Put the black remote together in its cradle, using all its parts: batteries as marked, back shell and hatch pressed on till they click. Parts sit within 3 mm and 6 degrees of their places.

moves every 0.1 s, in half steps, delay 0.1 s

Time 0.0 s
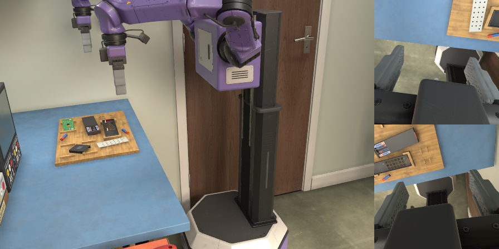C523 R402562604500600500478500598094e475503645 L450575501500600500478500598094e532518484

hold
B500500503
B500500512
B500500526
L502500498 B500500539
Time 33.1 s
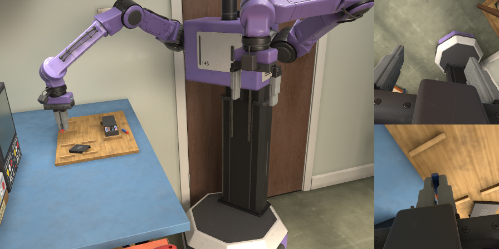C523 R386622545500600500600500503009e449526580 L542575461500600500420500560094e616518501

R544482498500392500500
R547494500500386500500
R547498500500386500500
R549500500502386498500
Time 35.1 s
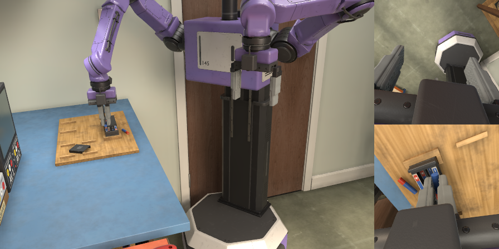C523 R425620544500600500401500486009e446508602 L542575461500600500420500560094e616518501

R508500499500482500500
R506500499500490500500
R502500502500494500500
hold
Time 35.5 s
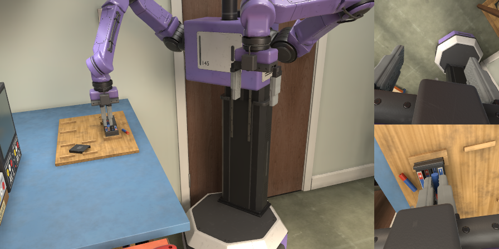C523 R427620544500600500403500474009e445508603 L542575461500600500420500560094e616518501

R500500500500498500500
hold
hold
hold
R500504502
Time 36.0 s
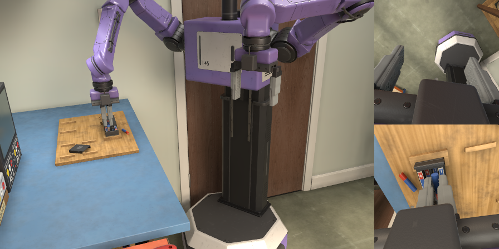C523 R427620544500600500404500473009e445508603 L542575461500600500420500560094e616518501

R500510502
R500514502498500500500
R500516500
R500516500
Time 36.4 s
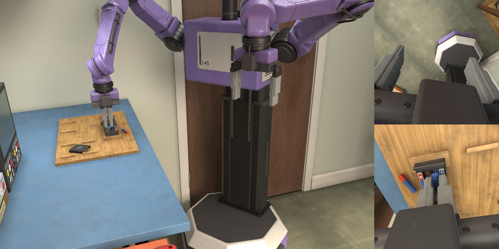C523 R427622544500600500404500473009e445509602 L542575461500600500420500560094e616518501

R500514502
R500510500
R500506500
R500504500
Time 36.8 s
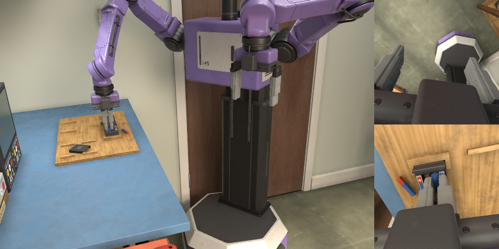C523 R427624544500600499404500473009e445510601 L542575461500600500420500560094e616518501

R500502500500500500510
R500500500500500500506
hold
R500492500
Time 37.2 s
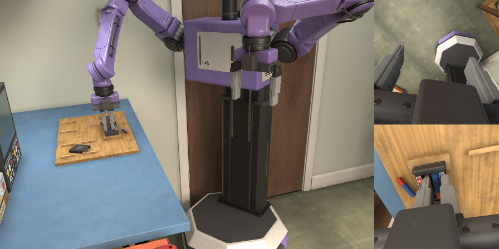C523 R427625544500600499404500473015e444510601 L542575461500600500420500560094e616518501

R502486502
R505484503
R511488504
R513496504502500500500
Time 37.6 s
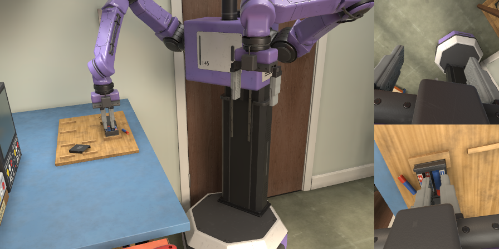C523 R427622544500600499404500473015e445509602 L542575461500600500420500560094e616518501

R515502503
R511510504
R507516503
R502518502
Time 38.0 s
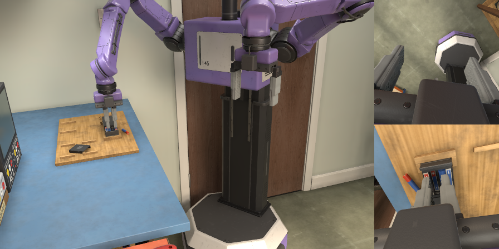C523 R430623545500600500404500473015e446508602 L542575461500600500420500560094e616518501

R500516500
hold
hold
hold
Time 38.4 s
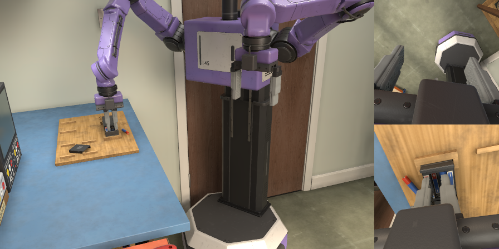C523 R430625545500600500404500473015e446509600 L542575461500600500420500560094e616518501

R500492500
R502478502500498500500
R517464505500486500500
R534462510500472500500
R549478516500462500500
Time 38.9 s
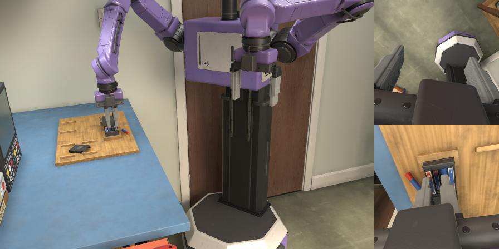C523 R431621545500600500405500469015e447507602 L542575461500600500420500560094e616518501

R551498515500458500500
R543510513500464500500
R532512509500472500500
R519508507500484500500
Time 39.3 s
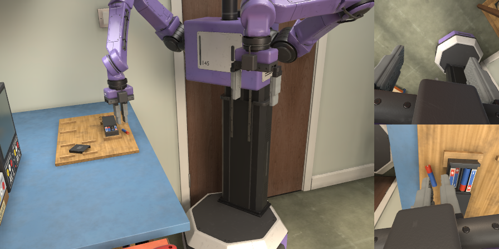C523 R439620548500600500415500448015e448504605 L542575461500600500420500560094e616518501

R513506504500490498500
R507504503
R504502501500496500500
R502502502
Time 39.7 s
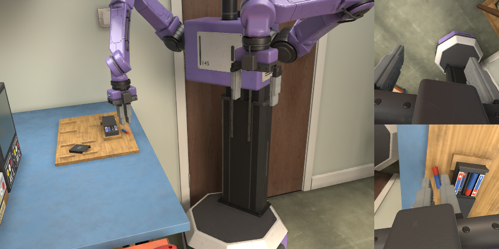C523 R442621548500600500418500443015e448505605 L542575461500600500420500560094e616518501

hold
hold
hold
hold
R500512502
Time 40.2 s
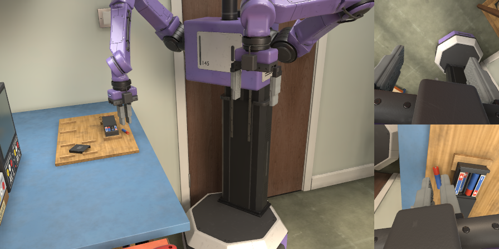C523 R442621548500600500419500442015e448504605 L542575461500600500420500560094e616518501

R500524502e488514490
R500536502502498500500e485522482
R498540500e486522480
R498538502e492518479
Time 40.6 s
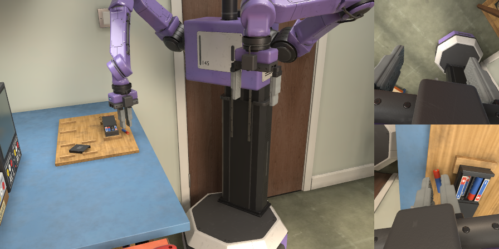C523 R442626549500600500419500442015e447506603 L542575461500600500420500560094e616518501

R498528500e497514484
R500518500e498508490
R500510500e499504494
Re499502496
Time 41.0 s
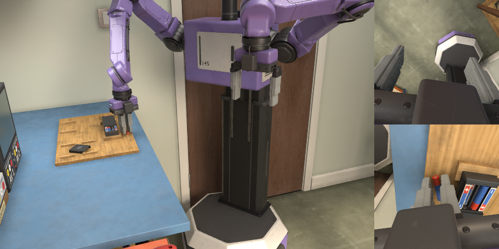C523 R442631549500600501419500441015e446509600 L542575461500600500420500560094e616518501

R500502500498500500492
hold
R500500500500500500496
R500500500
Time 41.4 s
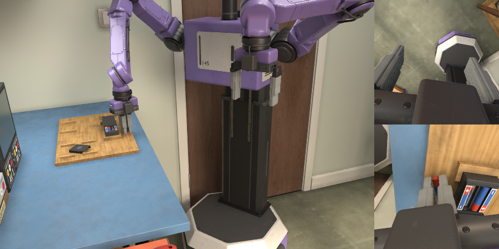C523 R442631549500600500419500441009e446509600 L542575461500600500420500560094e616518501

R500498500
R500486500
R500468500500502500500
R493444497500508500500
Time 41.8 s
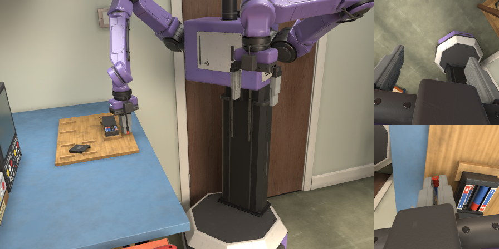C523 R442630549500600500419500441009e446509600 L542575461500600500420500560094e616518501

R484430493500516500500
R467444486500530498500
R452470480500542498500
R452494480500542500500
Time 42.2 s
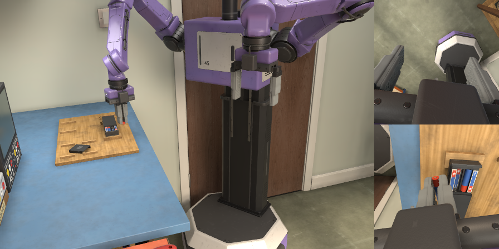C523 R438619547500600500413500451009e447505605 L542575461500600500420500560094e616518501

R460504483500534500500
R476504488500522500500
R485502495500514500500
R493500497500508502500
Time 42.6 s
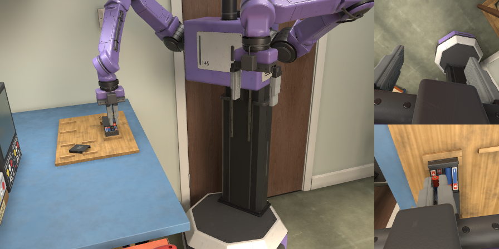C523 R432620544501600500405501469009e447506603 L542575461500600500420500560094e616518501

R496500499
R498502498500502500500
R498500498500502500500
hold
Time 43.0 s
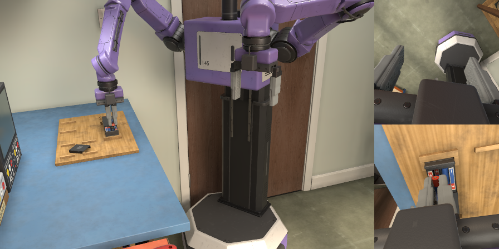C523 R431620544500600500404500472009e447507602 L542575461500600500420500560094e616518501

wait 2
R500506500
R500510500
R500516500
R500518500
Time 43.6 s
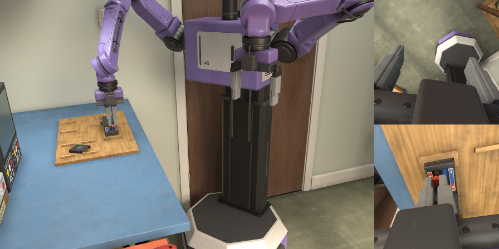C523 R431621544500600500404500472009e447507602 L542575461500600500420500560094e616518501

R500518500
R500514500
R500508500
R500506500
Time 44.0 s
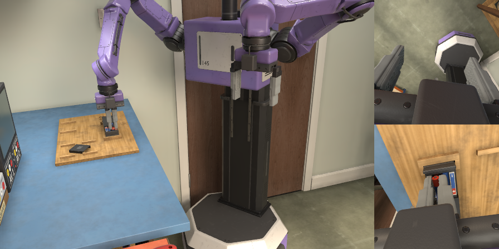C523 R431624544500600500404500472009e446509600 L542575461500600500420500560094e616518501

hold
R500502500500500500510
R500502500500500500506
R500500502
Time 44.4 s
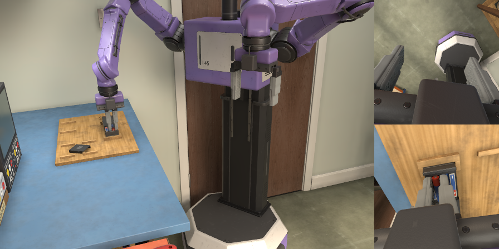C523 R431624544500600500404500472019e446509600 L542575461500600500420500560094e616518501

R500492502
R500484500
R496482499
R490488500
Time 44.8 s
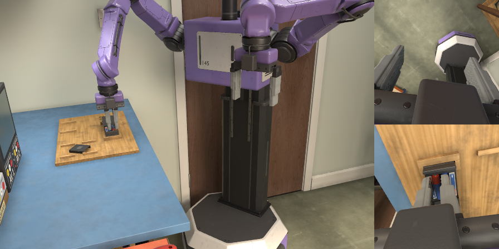C523 R431624544500600500404500472015e446508600 L542575461500600500420500560094e616518501

R486496498
R484504499
R487510498
R494516499
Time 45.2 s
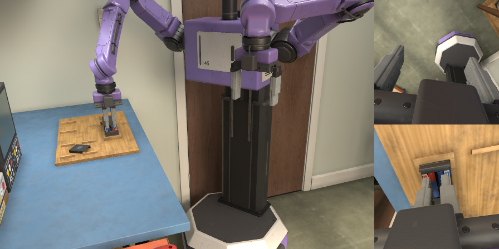C523 R429622544500600500404500473015e446509601 L542575461500600500420500560094e616518501

R498516500
R500516500
hold
hold
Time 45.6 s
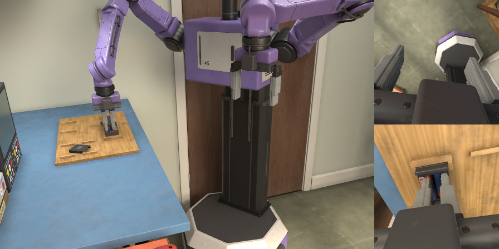C523 R428624543500600500404500472015e445510600 L542575461500600500420500560094e616518501

hold
R500488500
R498470498500496500500
R482458479498476500500
R464458458500450500500
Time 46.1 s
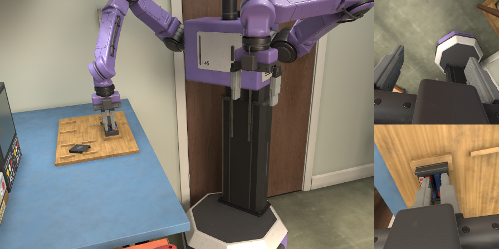C523 R428623543500600500404500472015e445509601 L542575461500600500420500560094e616518501

R443478429500420500500
R428498411500402500540
R423514406500398500540
R428518413500406500533
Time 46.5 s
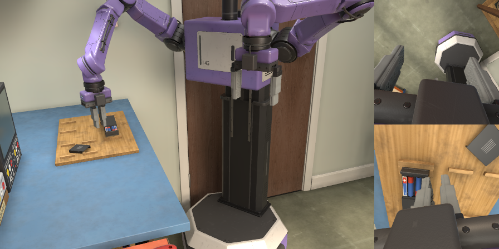C523 R420618533500600500423500437024e439516600 L542575461500600500420500560094e616518501

R443516433498424500500
R459510450498442500500
R474506468498462502500
R484504478498476502500
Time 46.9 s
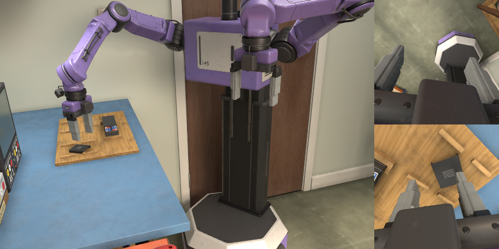C523 R409621520501600501462501408057e435531592 L542575461500600500420500560094e616518501

R492502487
R495502493498494500500
R497500496
R498502498500498500500
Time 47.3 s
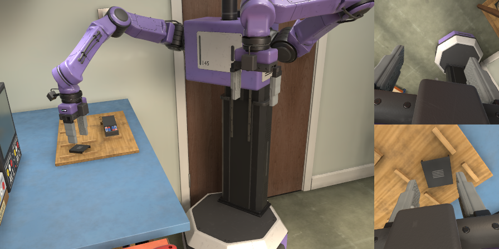C523 R407621517500600500472500404057e435535590 L542575461500600500420500560094e616518501

hold
R500500500
hold
hold
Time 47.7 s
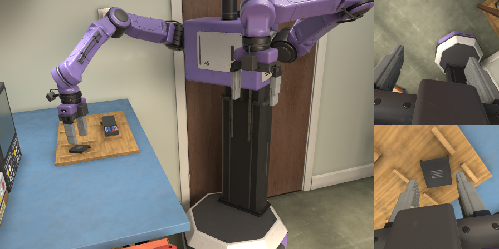C523 R407622517500600500473500404057e435535589 L542575461500600500420500560094e616518501

hold
R500512500
R500524500
R500538500
R498542500
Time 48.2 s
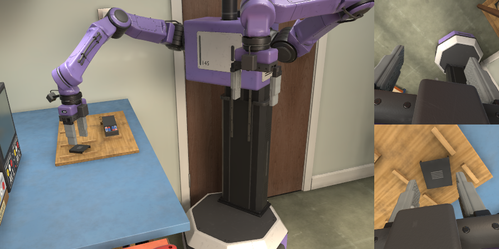C523 R407623517500600500473500404057e435536589 L542575461500600500420500560094e616518501

R500538500
R500528500
R502518500
R500512500
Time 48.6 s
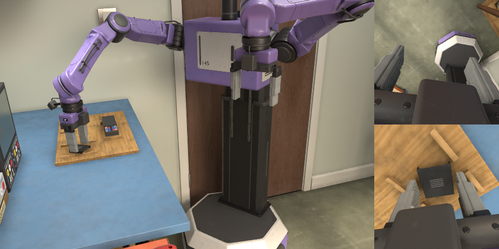C523 R406630517500600500473500404057e435540588 L542575461500600500420500560094e616518501

hold
R500502500500500500481
hold
hold
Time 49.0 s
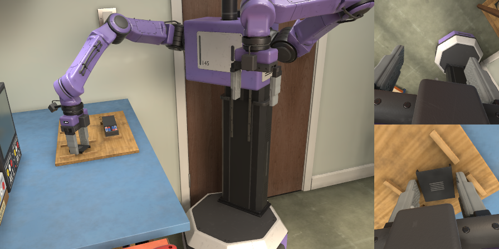C523 R406631517500600500473500404048e435540587 L542575461500600500420500560094e616518501

hold
R500496502
R500484502
R500468502
R508444509498508500500
